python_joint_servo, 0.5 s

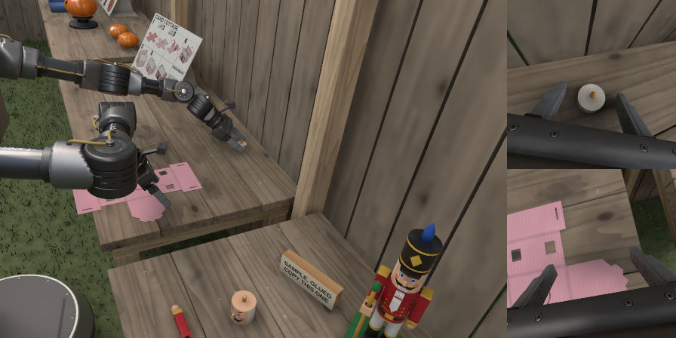R joints 88 13 -94 109 -83 -33 -8, 548 -55 65, 49 10 -87, 22 -98 0, 110. L joints 70 15 -60 27 -32 -11 -121, 865 255 18, 74 -21 -64, -27 -96 0, 72. Torso joints 670. Base. Camera 513 -1007 819, 26 78 -57, 97 -24 10
right.servo_j([1.530, 0.225, -1.635, 1.903, -1.452, -0.582, -0.132])
right.gripper.move(0.110)
left.servo_j([1.214, 0.267, -1.043, 0.471, -0.561, -0.193, -2.104])
left.gripper.move(0.072)
torso.move(0.670)
base.move(0.000, 0.000, 0.000)

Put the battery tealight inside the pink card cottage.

left.servo_j([1.216, 0.264, -1.044, 0.466, -0.561, -0.192, -2.105])
left.gripper.move(0.027)
